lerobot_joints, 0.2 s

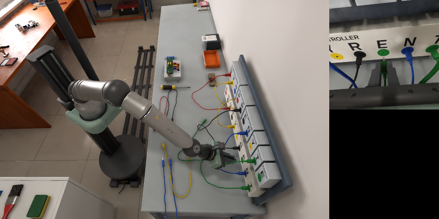R joints 4 59 9 75 -86 -19 -120, 828 107 903, 70 42 -58, 51 -86 0, 11. Torso joints 531. Base. Camera 809 -284 1710, -39 48 -79, 84 53 -10
{"j1.pos": 4.4, "j2.pos": 58.5, "j3.pos": 9.4, "j4.pos": 74.9, "j5.pos": -85.5, "j6.pos": -19.1, "j7.pos": -119.5, "grip.pos": 10, "t1.pos": 531.4, "forward.pos": 0.0, "left.pos": 0.0, "turn_left.pos": 0.0}

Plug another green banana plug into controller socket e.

{"j1.pos": 3.8, "j2.pos": 59.2, "j3.pos": 9.3, "j4.pos": 74.0, "j5.pos": -85.5, "j6.pos": -18.6, "j7.pos": -119.1, "grip.pos": 0, "t1.pos": 531.4, "forward.pos": 0.1, "left.pos": 0.0, "turn_left.pos": 0.0}
